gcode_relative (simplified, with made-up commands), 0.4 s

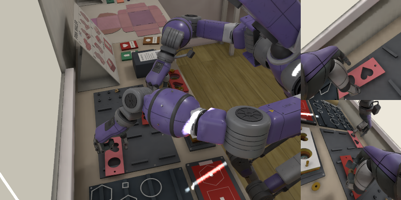R 504 -132 62, 1 -1 -100, 79 62 0, 4, tips 17 33 106, 18 59 108, 6 44 69, -10 41 61. L 708 61 46, -1 0 -100, -100 6 1, 46, tips 15 -5 125, 15 -88 126, 6 -43 74, -10 -40 66. Base. Camera 666 669 717, -12 -77 -63, -98 21 -7

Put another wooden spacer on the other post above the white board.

T1 G91 G1 X-68.6 Y49.9 Z-0.1 A-0.1 B0.0 C19.2 S1.1
T2 G91 G1 X0.2 Y-0.7 Z-1.0 A0.0 B-0.3 C0.1 S45.7
